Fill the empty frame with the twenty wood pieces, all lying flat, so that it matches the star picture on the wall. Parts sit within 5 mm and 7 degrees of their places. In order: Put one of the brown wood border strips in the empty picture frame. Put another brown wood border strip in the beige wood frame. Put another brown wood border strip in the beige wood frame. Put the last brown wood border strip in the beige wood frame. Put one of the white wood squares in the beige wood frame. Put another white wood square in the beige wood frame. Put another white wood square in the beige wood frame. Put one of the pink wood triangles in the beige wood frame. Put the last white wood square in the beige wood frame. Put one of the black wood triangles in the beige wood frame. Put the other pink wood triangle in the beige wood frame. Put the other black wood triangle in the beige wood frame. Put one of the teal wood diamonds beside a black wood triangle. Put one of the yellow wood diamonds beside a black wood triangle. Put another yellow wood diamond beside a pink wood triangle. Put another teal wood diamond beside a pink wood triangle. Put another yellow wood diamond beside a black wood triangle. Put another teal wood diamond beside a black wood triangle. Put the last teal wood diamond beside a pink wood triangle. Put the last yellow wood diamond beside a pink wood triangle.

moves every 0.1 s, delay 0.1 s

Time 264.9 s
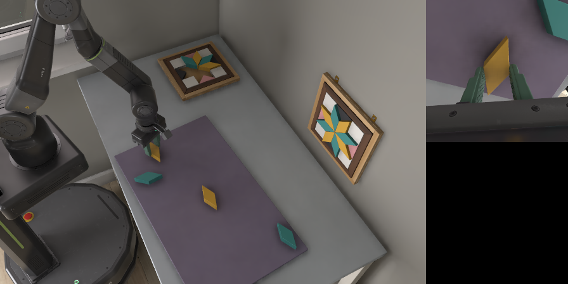C553 R450779460500600500441500419034e410639468

R511487554500483500500
R514495566500479500500
R515498567501479500500
R514499567501479500500
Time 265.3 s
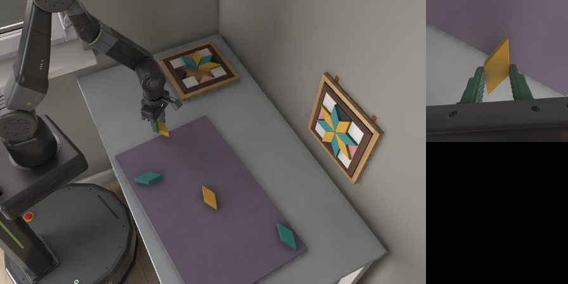C553 R455774483500600499463499407034e404637477

R514500567501479500500
R514500567501479500500
R515500567501479500500
R515499567501479500500
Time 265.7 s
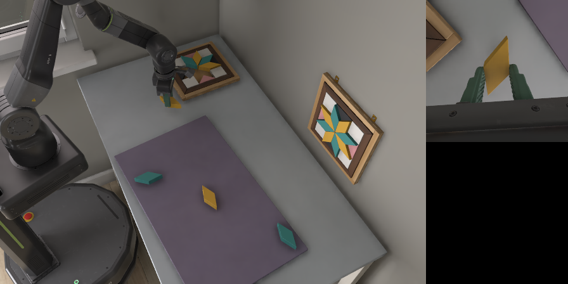C553 R461774512500600500494500400034e405642491

R514499567500479500500
R514500567500479500500
R514500566501479500500
R513500558501481500500
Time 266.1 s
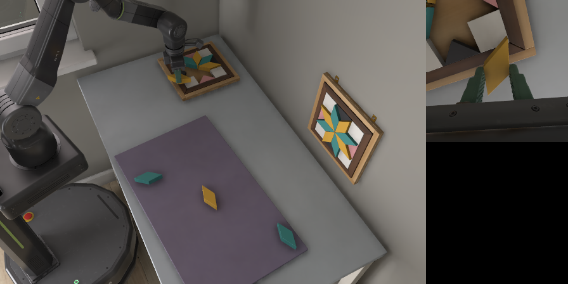C553 R467774542500600499526499403034e407651506

R511499548501485500500
R507500533501489500500
R504502519501493500500
R502502508
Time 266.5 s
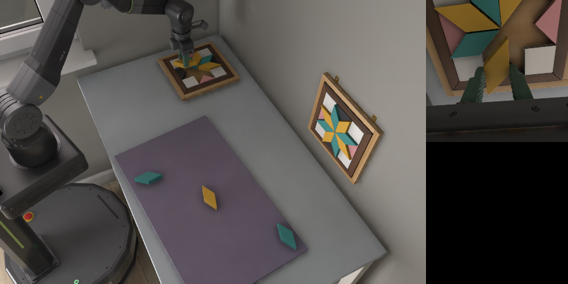C553 R471774560500600500545500411034e409661516

hold
hold
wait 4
R500499499
hold
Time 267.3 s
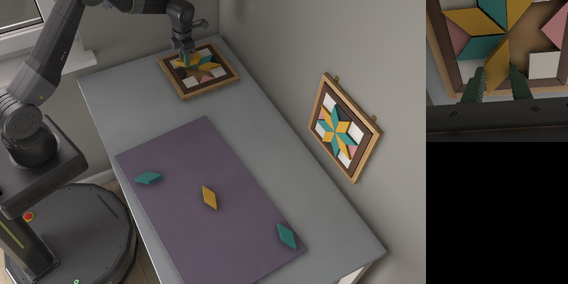C553 R472775561500600500546500411034e410662518

hold
R499499499
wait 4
R500502499
R500506498500501499500
R499507498
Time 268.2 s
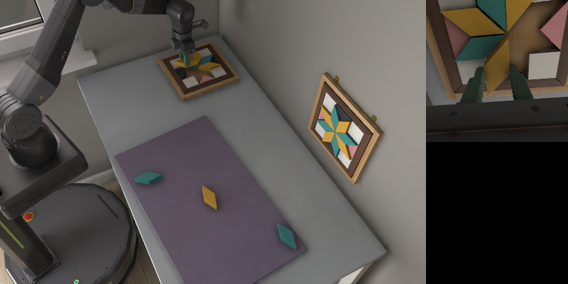C553 R472776561500600500546500411034e410663518

R499506499
R500505500
R500504500
R500504500
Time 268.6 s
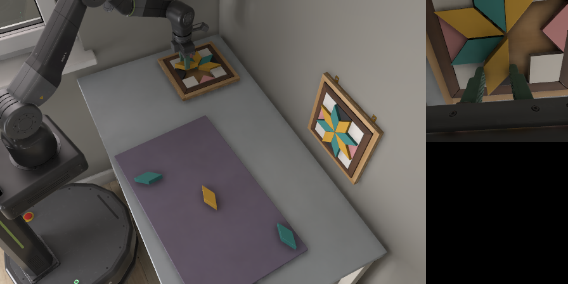C553 R472778561500600500545500411034e411664518

R499505500
R497507500
R496508500
R497505500
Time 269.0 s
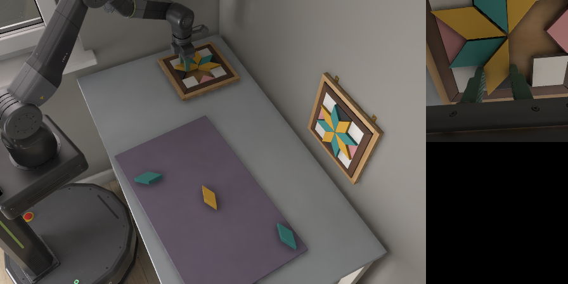C553 R471781561500600500546500411034e411665519

hold
hold
R499500499500500500510
R499500499500500500506
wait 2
